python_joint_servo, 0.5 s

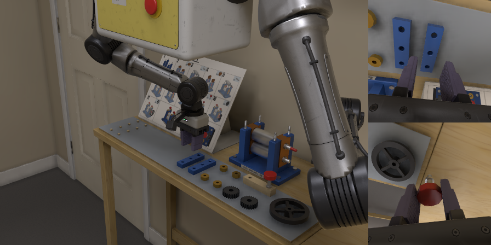R joints -14 33 -21 123 25 -96 4, 273 -261 138, 0 1 -100, 50 -87 0, 34. L joints 18 45 -76 115 29 -76 71, 247 193 76, -1 0 -100, 1 100 0, 37. Torso joints 625. Base. Camera -568 -680 668, 61 68 -40, 75 -67 1
right.servo_j([-0.240, 0.582, -0.360, 2.153, 0.434, -1.668, 0.065])
right.gripper.move(0.034)
left.servo_j([0.320, 0.793, -1.332, 2.011, 0.506, -1.330, 1.241])
left.gripper.move(0.037)
torso.move(0.625)
base.move(0.000, 0.000, 0.000)

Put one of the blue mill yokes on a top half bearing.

right.gripper.move(0.000)
left.servo_j([0.299, 0.765, -1.338, 1.922, 0.483, -1.268, 1.220])
